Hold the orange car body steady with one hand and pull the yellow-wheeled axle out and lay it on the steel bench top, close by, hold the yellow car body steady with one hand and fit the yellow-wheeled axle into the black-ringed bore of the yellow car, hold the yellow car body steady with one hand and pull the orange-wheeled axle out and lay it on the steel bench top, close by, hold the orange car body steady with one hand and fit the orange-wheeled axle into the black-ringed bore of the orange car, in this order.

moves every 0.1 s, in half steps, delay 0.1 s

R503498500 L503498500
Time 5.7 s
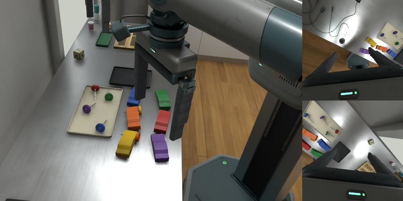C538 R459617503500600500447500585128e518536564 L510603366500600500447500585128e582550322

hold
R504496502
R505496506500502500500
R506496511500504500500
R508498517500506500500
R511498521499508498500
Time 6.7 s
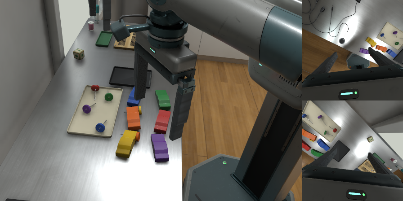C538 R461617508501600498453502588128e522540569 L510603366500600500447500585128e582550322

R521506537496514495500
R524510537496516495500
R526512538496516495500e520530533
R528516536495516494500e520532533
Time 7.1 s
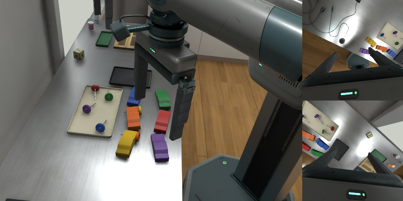C538 R464618514503600496460505592128e525545575 L510603366500600500447500585128e582550322

R530518532495516494500e517538532
R530522530494516492500
R534526524494514492500
R535530519494514492500e513554530
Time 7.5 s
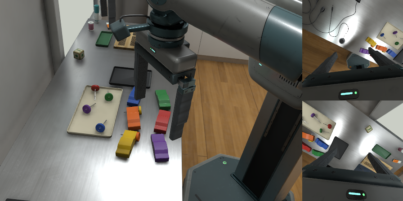C538 R468622520506600492469509595128e529552582 L510603366500600500447500585128e582550322

R534532512493512490500e509560528
R534534504493512490500e504566525
R533534497493510488500e500566520
R534536489493508488500e494572515
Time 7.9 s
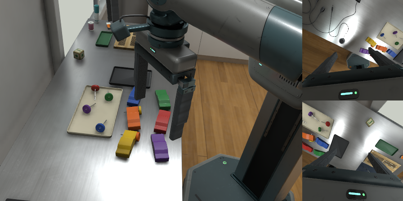C538 R473627522510599487477515596128e531561586 L510603366500600500447500585128e582550322

R534536482493506488500e491576512
R533534474494504489500e484580505
R531532468494504489500e480578500
R531530461495502491500e472580494
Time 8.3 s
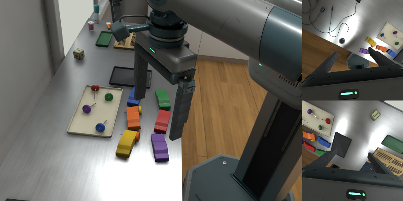C538 R478634519516597483481520596128e530572588 L510603366500600500447500585128e582550322

R526526455495500491500
R524522449498496491500
R523520445498494491500
R522516443500494493500e456560468 Le495502504
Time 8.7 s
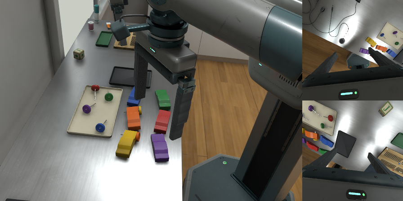C538 R482638511521596481482523596128e525583586 L510603366500600500447500585128e582550322

R519510443501494494500e454552467
R518504441502492496500e451542462 L504498499
R518502438503490498500e449538456
R516498442504490499500e450530455
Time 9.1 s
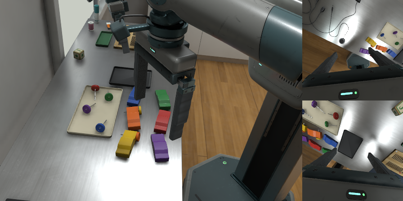C538 R485640502525595482480523595128e518590580 L510603366500600500447500585128e582550322

R515494443506490501500e450518455
R513490447506490501500e453512455
R512488450507490502500e452510451
R510486454508490504500e455506451
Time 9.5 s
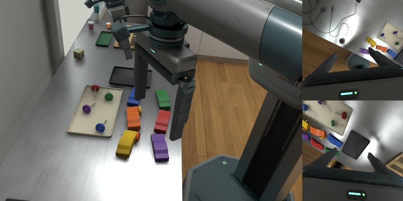C538 R486640493526596486474520594128e511593573 L510603366500600500447500585128e582550322

R510484457508490507500e459496456
R508482461508490507500e462492456
R506480465508492507500e463490455
R504480469508492507500e467486460
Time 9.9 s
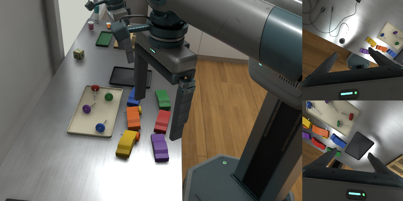C538 R488637486523597492468515594128e504592566 L510603366500600500447500585128e582550322

R504482472508492507500e468486459
R503482475508494507500e472486464
R505482476508494507500e474486467
R504484482506496505500e479484473
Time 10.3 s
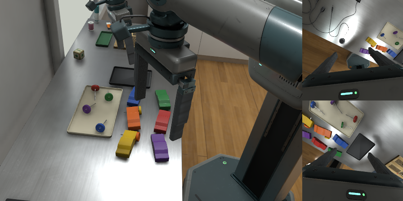C538 R488635482520598498464510593128e500589561 L510603366500600500447500585128e582550322

R503484485506496505500
R503486488
R503488490504498505500
R502492493502498503500
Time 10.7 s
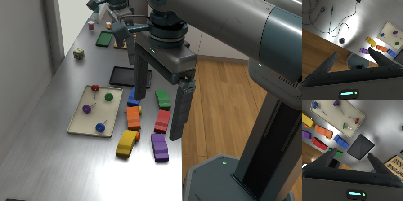C538 R488633479518598501462506592128e498588558 L510603366500600500447500585128e582550322

R502494496
R503494498
hold
hold
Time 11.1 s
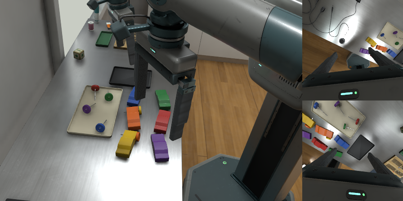C538 R488632479516599502461504592128e497587557 L510603366500600500447500585128e582550322

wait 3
R504498499
R506496498
hold
R504496499
hold
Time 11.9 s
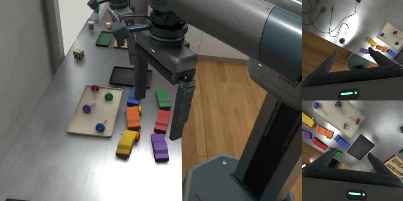C538 R488632479516599502461504592128e497587557 L510603366500600500447500585128e582550322

hold
R507506477502506496492 L501512522498504504460
R513516452504512489500e472506454 L503528546498508507460
R519528420507520480500e456510423 L501548577497512512460
R522536397506526472500 L500560596495516514460
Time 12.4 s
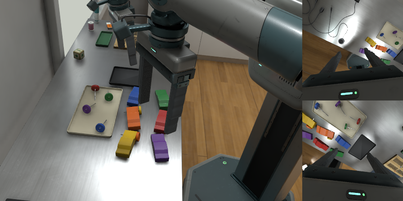C538 R489633474520598503465504594120e494588551 L510606370498600499449500586074e580551323

R525542382507530470500 L500568608495518516469
R527542378508532468500 L502568614495518516500
R528542375508532468500 L503568619496518518500
R528544375508532468500 L503570619496520518500
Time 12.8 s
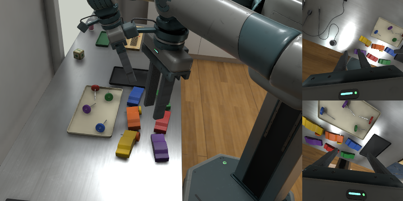C538 R492640456537593503482505598120e486593533 L509617388489599496458499591039e573554329

R526546379507532470500 L502570617496520518500e447522553
R525550388506530472500 L502570617495520519500
R521554409506524478500 L502570617495520519500
R518552428502518483500 L503570619495520516500
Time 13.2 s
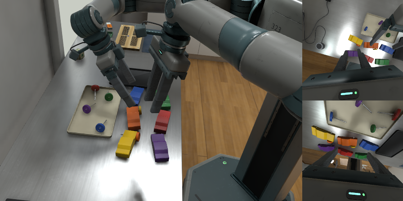C538 R496648437553585499500501600120e482600518 L509628407479598494468498595039e564558338

R514544449501514489500 L502570617495520516500
R509534465500510493500 L502574614495518516500
R507520480 L502578607495518516500
L501580597497516515500
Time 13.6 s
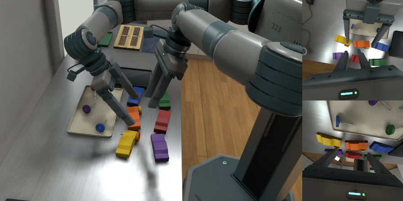C538 R498655428559581496507500600120e482604512 L509641426469595494479499598039e555563352

L504576580498514514500
L503568563499510511500
R502498499 L503552546499508508500
L503538533499506506500
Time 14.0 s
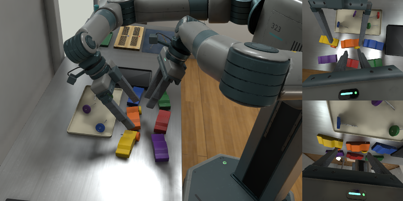C538 R498656428559581495508500600120e482605512 L509653439462592494486500599039e550570362

L503522520
hold
hold
hold
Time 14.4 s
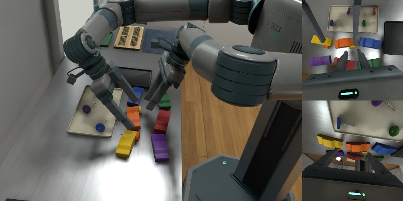C538 R498656428559581495508500600120e482605512 L509657442460592495488500599039e548573365

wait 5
L503496498
hold
hold
hold
R504506495502500499500 L504498499
R503512490
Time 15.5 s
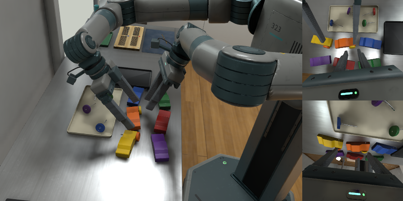C538 R498656427559581495508500600120e482605512 L509657442460592495488500599039e549572365

R502518486
R501518484
R499516483
R501510479
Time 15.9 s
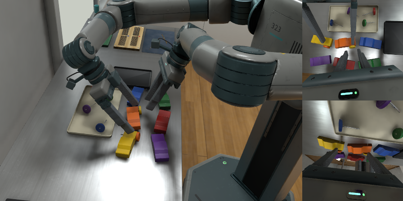C538 R498659425560580496508499600120e482607509 L509657442460592495488500599039e549572365

R502504476
R502500476
hold
R501498492
